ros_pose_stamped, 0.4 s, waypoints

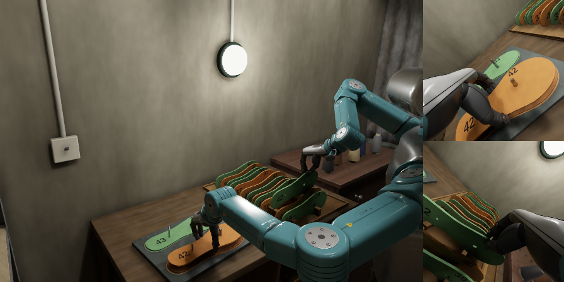R 419 -64 162, 17 -13 -98, 93 -30 20, 0, tips 15 39 124, 25 52 126, 5 53 125. L 573 374 46, -2 -8 -100, -96 29 0, 64, tips 16 -5 125, 24 -86 126, 6 -81 125. Base. Camera 115 996 614, 55 -78 -30, -81 -58 0
right_pose: {position: {x: 0.4189, y: -0.0645, z: 0.1622}, orientation: {x: 0.807, y: 0.581, z: 0.031, w: 0.104}}
right_gripper: {position: 0.0000}
right_thumb: {thumb_x: 0.0147, thumb_y: 0.0387, thumb_z: 0.1243}
right_index: {index_x: 0.0248, index_y: 0.0517, index_z: 0.1258}
right_middle: {middle_x: 0.0054, middle_y: 0.0529, middle_z: 0.1254}
left_pose: {position: {x: 0.5733, y: 0.3743, z: 0.0462}, orientation: {x: 0.596, y: -0.802, z: 0.024, w: 0.033}}
left_gripper: {position: 0.0637}
left_thumb: {thumb_x: 0.0156, thumb_y: -0.0048, thumb_z: 0.1247}
left_index: {index_x: 0.0239, index_y: -0.0861, index_z: 0.1255}
left_middle: {middle_x: 0.0065, middle_y: -0.0808, middle_z: 0.1250}
base: {forward: 0.0000, left: 0.0000, turn_left: 0.000}

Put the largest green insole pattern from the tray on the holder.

right_pose: {position: {x: 0.4465, y: -0.0296, z: 0.2189}, orientation: {x: 0.882, y: 0.470, z: 0.037, w: -0.016}}
right_thumb: {thumb_x: 0.0170, thumb_y: 0.0553, thumb_z: 0.1173}
right_index: {index_x: 0.0216, index_y: 0.0426, index_z: 0.1227}
right_middle: {middle_x: 0.0052, middle_y: 0.0454, middle_z: 0.1218}
left_pose: {position: {x: 0.5733, y: 0.3739, z: 0.0341}, orientation: {x: 0.597, y: -0.801, z: 0.022, w: 0.029}}
left_gripper: {position: 0.0689}
left_thumb: {thumb_x: 0.0155, thumb_y: -0.0018, thumb_z: 0.1246}
left_index: {index_x: 0.0240, index_y: -0.0895, index_z: 0.1255}
left_middle: {middle_x: 0.0065, middle_y: -0.0837, middle_z: 0.1252}
